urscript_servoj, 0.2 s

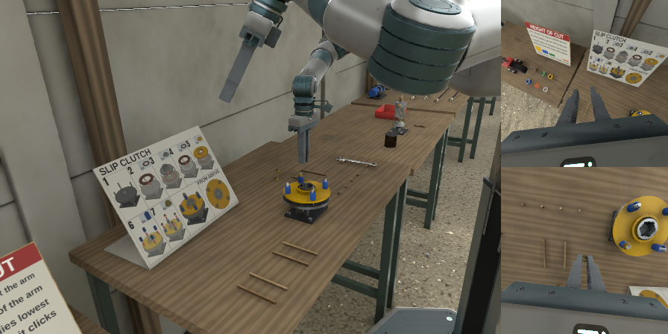R joints 68 45 -97 113 -115 75 -75, 503 -223 120, 1 0 -100, 54 84 1, 12. L joints 82 47 -64 113 -114 98 60, 675 264 466, 48 1 -88, 2 -100 0, 28. Torso joints 929. Base. Camera 544 1033 628, 11 -91 -39, -99 -10 -5
servoj([1.1808, 0.7925, -1.6968, 1.9800, -2.0079, 1.3161, -1.3055]) # right
rq_move(231) # right
servoj([1.4347, 0.8179, -1.1182, 1.9691, -1.9847, 1.7038, 1.0442]) # left
rq_move(200) # left
set_torso([0.929])
set_base([0.000, 0.000, 0.0000])

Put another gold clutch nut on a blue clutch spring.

servoj([1.2132, 0.6996, -1.7025, 2.0570, -1.9927, 1.3875, -1.3171]) # right
rq_move(254) # right
set_base([0.000, 0.000, 0.0002])
